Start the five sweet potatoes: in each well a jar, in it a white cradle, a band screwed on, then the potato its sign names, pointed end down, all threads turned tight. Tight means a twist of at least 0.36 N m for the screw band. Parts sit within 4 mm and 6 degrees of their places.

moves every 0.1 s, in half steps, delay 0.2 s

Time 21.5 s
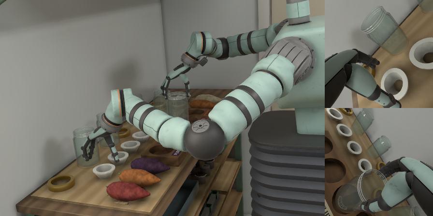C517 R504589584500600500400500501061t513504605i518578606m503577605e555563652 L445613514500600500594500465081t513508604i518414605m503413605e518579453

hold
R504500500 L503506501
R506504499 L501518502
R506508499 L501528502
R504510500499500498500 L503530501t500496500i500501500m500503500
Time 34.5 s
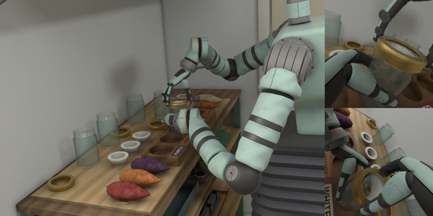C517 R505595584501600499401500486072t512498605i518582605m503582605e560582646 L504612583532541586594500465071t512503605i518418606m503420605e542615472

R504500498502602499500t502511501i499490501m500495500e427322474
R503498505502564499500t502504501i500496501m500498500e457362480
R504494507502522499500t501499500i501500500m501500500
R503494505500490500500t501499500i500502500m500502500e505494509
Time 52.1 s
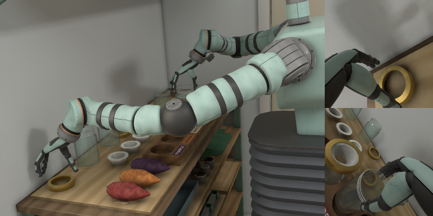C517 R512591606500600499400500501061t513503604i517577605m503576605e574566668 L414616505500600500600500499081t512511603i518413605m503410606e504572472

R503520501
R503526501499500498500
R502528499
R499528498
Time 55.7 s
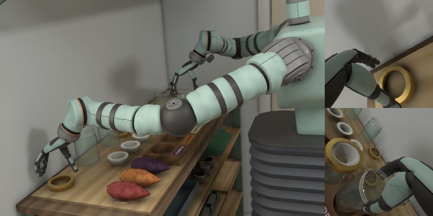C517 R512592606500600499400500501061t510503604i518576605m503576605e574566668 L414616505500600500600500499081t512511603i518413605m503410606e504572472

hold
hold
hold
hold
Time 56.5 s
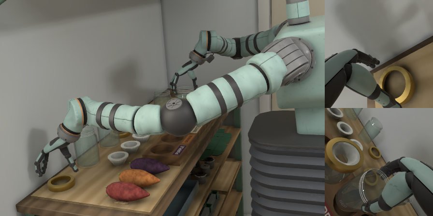C517 R513592606501600501400501501061t511503605i518576606m503576605e573565668 L414616505500600500600500499081t512511603i518413605m503410606e504572472

R503508501
R502510499
R502512499
R503514501
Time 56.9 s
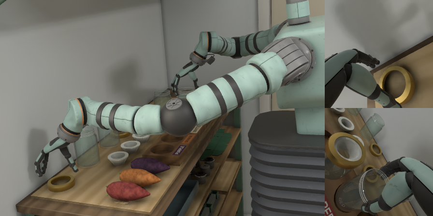C517 R514594606503600503400503501061t511503605i518576606m503576605e573566667 L414616505500600500600500499081t512511603i518413605m503410606e504572472

R503516501
R503516501
R504512500
R504506498
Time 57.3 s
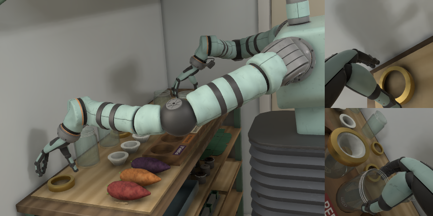C517 R513598606503600503400503502061t511503605i518576606m503576605e574569667 L414616505500600500600500499081t512511603i518413605m503410606e504572472

hold
R503498501
hold
hold
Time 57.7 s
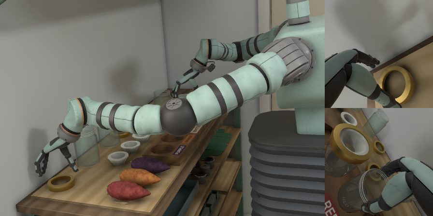C517 R514600606503600503400503501061t511503605i518576606m503576605e575570667 L414616505500600500600500499081t512511603i518413605m503410606e504572472

Rt501523498m501491499
hold
hold
hold
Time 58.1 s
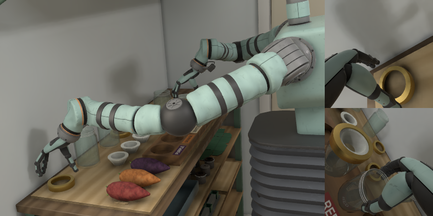C517 R514600606503600503400503501061t511503605i518576606m504576605e575570667 L414616505500600500600500499081t512511603i518413605m503410606e504572472

hold
hold
hold
hold
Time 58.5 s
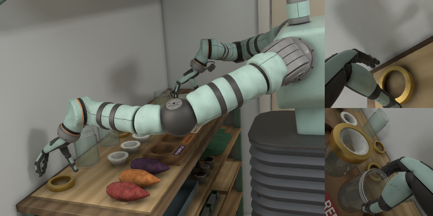C517 R514600606503600503400503501061t510503604i518576606m504576605e575570667 L414616505500600500600500499081t512511603i518413605m503410606e504572472

Rt501513500i500492500m500495499
R502496499t500501500i500499500m500499500
Rt500499500i500501500m500501500
R502492499t500499500i500502500m500502500
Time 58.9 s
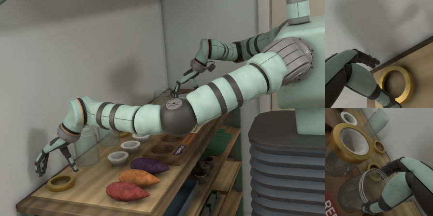C517 R514600606503600503400503501062t510502604i518576606m504576605e575570667 L414616505500600500600500499081t512511603i518413605m503410606e504572472

R503478501t500499500i500502500m500503500
R503464501t500498500i500503500m500503500
R495454498498504501500t501493500i500508500m500508500
R482452496498508501500t502492500i499505500e474474489
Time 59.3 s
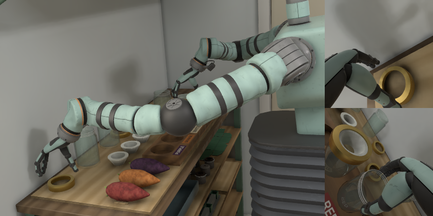C517 R514597606503600503400503501067t510499604i518578606m504579605e574567667 L414616505500600500600500499081t512511603i518413605m503410606e504572472

R462462493500512500500t502495500i500504500e463482477
R444480489501516502500i500501500m500502500
R426500485499518503500i500503499
R414514483499520503500
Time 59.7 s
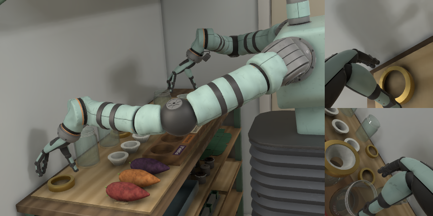C517 R507589605503600502400503509080t512492604i518583606m504586605e566562663 L414616505500600500600500499081t512511603i518413605m503410606e504571472

R409524479499522503500
R411530473499522503500
R418534467500522504500
R429538457500522504500
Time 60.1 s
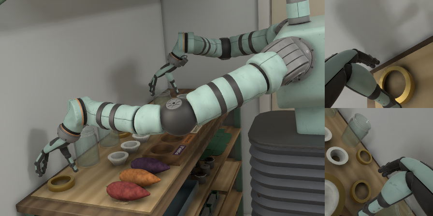C517 R488593601503600501403503524081t512492604i518586605m504586605e554564650 L414616505500600500600500499081t512511603i518413605m503410606e504571472

R446540447500520504500
R463540440498518505500
R476548438498518505500
R481552440499518503500
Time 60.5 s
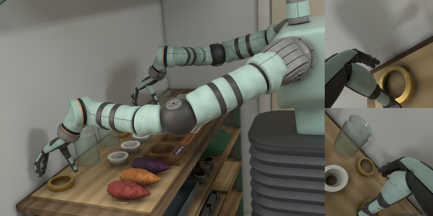C517 R473601590502600501408502539081t512492604i518586605m504586605e546567633 L414616505500600500600500499081t512511603i518413605m503410606e505571472

R491546457499516503500
R498534479499510503500
R502518492
R504504500
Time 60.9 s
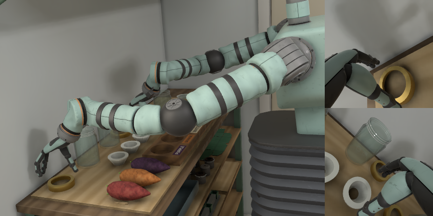C517 R469612580501600500414501550081t512492604i518586605m504586605e543571621 L414616505500600500600500499081t512511603i518413605m503410606e504571472

hold
hold
hold
hold
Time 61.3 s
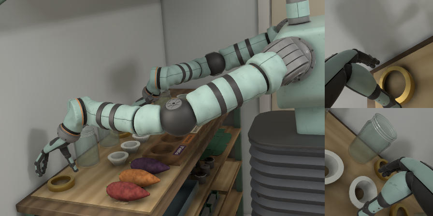C517 R469614579500600500414500551081t512492604i518586605m504586605e543571620 L414616505500600500600500499081t512511603i518413605m503410606e504571472

hold
R503498501500502500500
hold
hold
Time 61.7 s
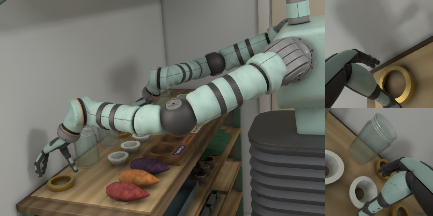C517 R469614579500600500414500551081t512492604i518586605m504586605e543571620 L414616505500600500600500499081t512511603i518413605m503410606e504571472

hold
R503506501
R504518500
R504526500
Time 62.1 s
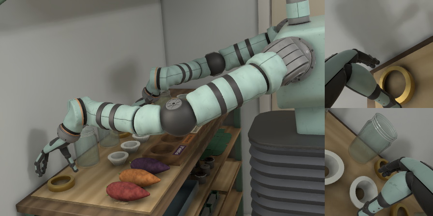C517 R469614579500600500414500551081t512492604i518586605m504586605e543572620 L414616505500600500600500499081t512511603i518413605m503410606e504571472

R503528501t501504500i500496500m500498500
R503520501t501509500i500491500m500492500
R503510501t500512500i500488500m500488500
Rt500504500i500499500m500499500
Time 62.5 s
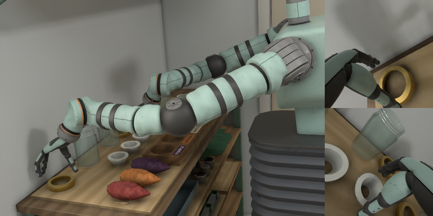C517 R469620579500600500414500551077t513495604i518584605m504585605e544574619 L414616505500600500600500499081t512511603i518413605m503410606e504571472

R504498503t500507501i500496501m500498500
Rt501514501i500491501m500497500
Rt501522499i500484500m500492500
hold
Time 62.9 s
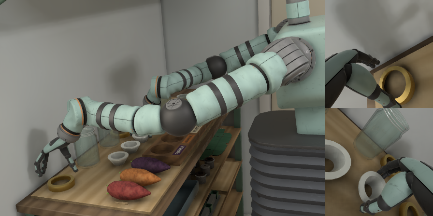C517 R469621579500600500414500551064t513502605i518578606m504579605e544575619 L414616505500600500600500499081t512511603i518413605m503410606e504571472

R504494500
R504480500
R504464503
R507446512
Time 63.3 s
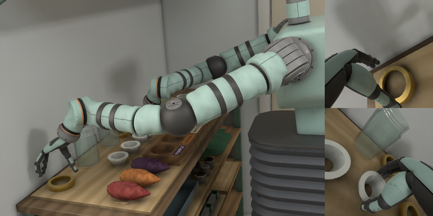C517 R469621579500600500414500551061t513504605i518577606m503577606e544574619 L414616505500600500600500499081t512511603i518413605m503410606e504571472

R511430528
R518426550e503472551
R524428565e509472563
R535434565e516478564
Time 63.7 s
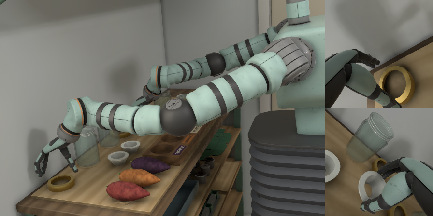C517 R470609583500600500414500551061t513504605i518577606m503577606e544570627 L414616505500600500600500499081t512511603i518413605m503410606e504572472

R545440558e521482564
R559446550
R573448542
R584450534
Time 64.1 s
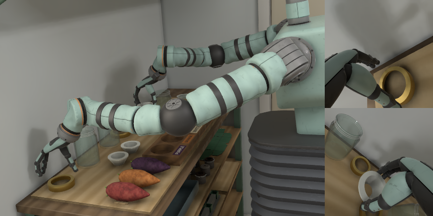C517 R478595596499600499414500551061t512504605i518577606m503577606e549565641 L414617505500600500600500499081t512511603i518413605m503410606e504572472

R592454527
R596460523
R595470519
R584488516501500497500
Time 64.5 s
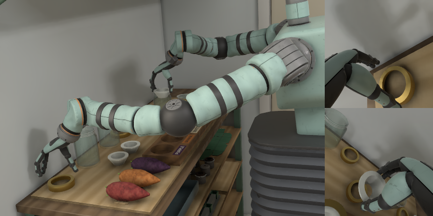C517 R496585603499600500414499551061t512504605i518577606m503577606e556558655 L414616505500600500600500499081t512511603i518413605m503410606e504572472

R568506513
R543520508e520512516
R522526504
R509518500t502520498i498486499
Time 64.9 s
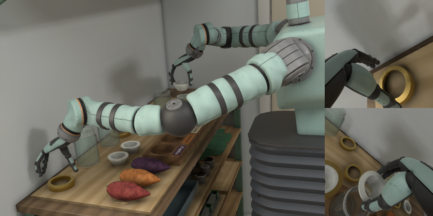C517 R512584606499600500414499551061t512504605i518577606m503577606e563554662 L414616505500600500600500499081t512511603i518413605m503410606e504572472

hold
hold
hold
hold
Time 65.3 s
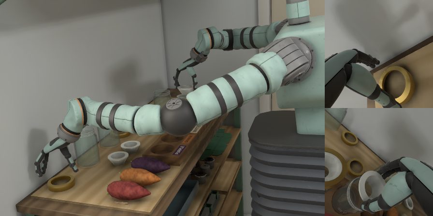C517 R514588606500600500414500551061t513504605i517577605m503577606e563555662 L414616505500600500600500499081t512511603i518413605m503410606e504572472

hold
Rt501519499i500486500
hold
Rt501518499i500487500m501495499
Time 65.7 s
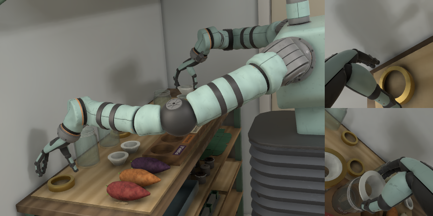C517 R514588606500600500414500551060t513504605i517577605m503577606e563555662 L414616505500600500600500499081t512511603i518413605m503410606e504572472

hold
hold
Rm500496500
hold
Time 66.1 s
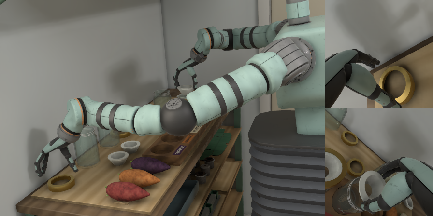C517 R514588606500600500414500551061t513504605i518577605m504577605e563555662 L414616505500600500600500499081t512511603i518413605m503410606e504572472

hold
hold
hold
hold
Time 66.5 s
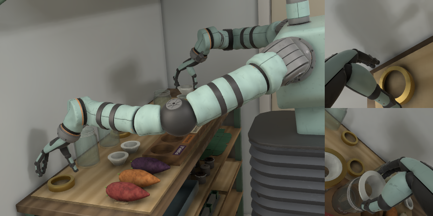C517 R514588606500600500414500551061t513504605i518577605m503577605e563555662 L414616505500600500600500499081t512511603i518413605m503410606e504572472

hold
hold
hold
hold
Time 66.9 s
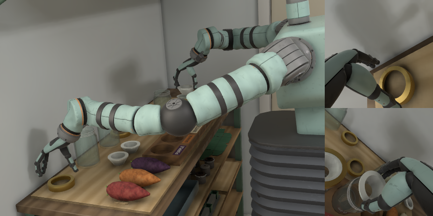C517 R514588606500600500414500551061t513504605i518577605m503577605e563555662 L414616505500600500600500499081t512511603i518413605m503410606e504572472

hold
hold
hold
hold
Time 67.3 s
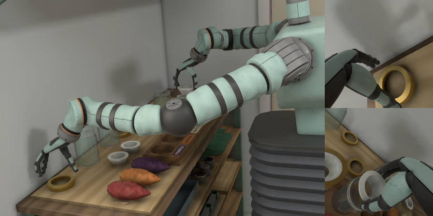C517 R514588606500600500414500551061t513504605i518577605m503577605e563555662 L414616505500600500600500499081t512511603i518413605m503410606e504572472

hold
hold
hold
hold
